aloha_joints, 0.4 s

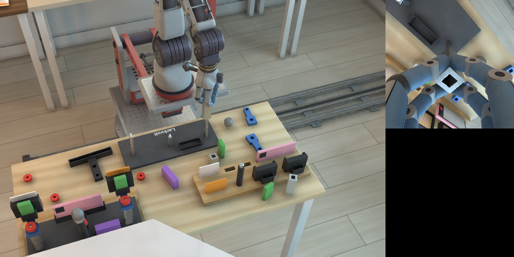R joints -4 -8 132 0 57 -132, 630 24 202, -1 0 -100, -72 70 1, 0, tips 19 -7 146, 18 7 146, -18 7 146, -18 -8 145. Torso joints 272. Base. Camera 1684 -419 1311, -63 23 -74, 35 94 0
[-0.072, -0.137, 2.298, 0.006, 0.992, -2.300, 0.00, 0.019, -0.007, 0.146, 0.018, 0.007, 0.146, -0.018, 0.007, 0.146, -0.018, -0.008, 0.145, 0.272, 0.000, 0.000, 0.000]

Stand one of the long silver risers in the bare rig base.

[-0.072, -0.129, 2.309, 0.006, 0.972, -2.300, 0.00, 0.018, 0.004, 0.140, 0.018, -0.011, 0.137, -0.018, -0.011, 0.137, -0.018, 0.008, 0.137, 0.272, 0.000, 0.000, 0.000]
